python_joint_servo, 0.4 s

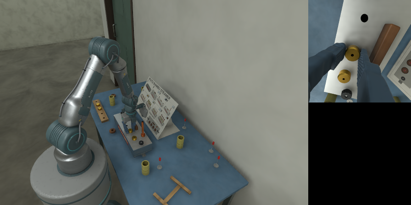R joints -28 38 126 0 16 115, 403 200 93, 0 0 -100, 100 5 0, 30. Torso joints 271. Base. Camera 87 -681 1009, 38 70 -60, 88 -47 1
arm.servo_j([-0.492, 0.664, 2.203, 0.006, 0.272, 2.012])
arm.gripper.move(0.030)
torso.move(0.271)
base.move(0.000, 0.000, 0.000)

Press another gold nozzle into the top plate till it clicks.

arm.servo_j([-0.492, 0.693, 2.198, 0.005, 0.247, 2.012])
arm.gripper.move(0.000)
